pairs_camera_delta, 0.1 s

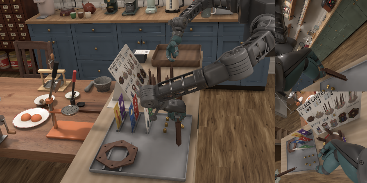R 211 -200 1766, 14 78 -61, -53 58 62, 29, tips 15 25 125, 24 69 125, 6 69 126, -10 40 66. L 180 121 1363, 16 56 81, -98 19 7, 1, tips 15 -35 124, 17 -56 125, 7 -45 63, -10 -44 56. Base. Camera 988, -7 -87 -48

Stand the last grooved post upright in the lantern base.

R: position x=+0 y=+7 z=-21 rotation rx=-10.5 ry=-11.6 rz=+10.2 grip=-1 thumb thumb_x=+0 thumb_y=+0 thumb_z=+0 index index_x=+0 index_y=+0 index_z=+0 middle middle_x=+0 middle_y=-1 middle_z=+0 ring ring_x=+0 ring_y=+0 ring_z=+0 | L: position x=+8 y=-20 z=+21 rotation rx=+4.5 ry=-13.3 rz=-12.9 grip=-1 thumb thumb_x=+2 thumb_y=-14 thumb_z=-5 index index_x=+1 index_y=+14 index_z=-6 middle middle_x=+0 middle_y=+1 middle_z=+0 ring ring_x=+0 ring_y=+0 ring_z=+0 | base forward=+0 left=+0 turn_left=+0.0
